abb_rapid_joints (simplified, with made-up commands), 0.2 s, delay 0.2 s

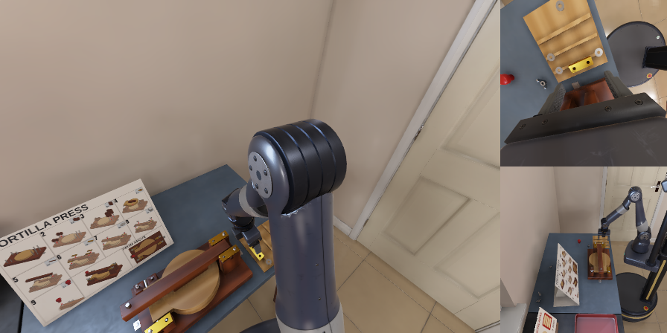R joints -13 28 111 -18 42 -79, 404 30 926, 5 -21 -98, -96 -27 1, 78. Torso joints 527. Base. Camera 24 132 1566, 76 -20 -61, -25 -97 0
MoveAbsJ [-12.7,27.9,111.2,-18.2,42.3,-79.3], v10, fine, tool0;
g_MoveTo 78.1;
Set_torso [527.3];
Set_base [0.0,0.0,0.0];

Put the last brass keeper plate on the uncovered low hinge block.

MoveAbsJ [-9.4,37.9,112.0,-27.2,30.4,-78.7], v200, fine, tool0;
Set_base [0.2,-0.2,0.0];
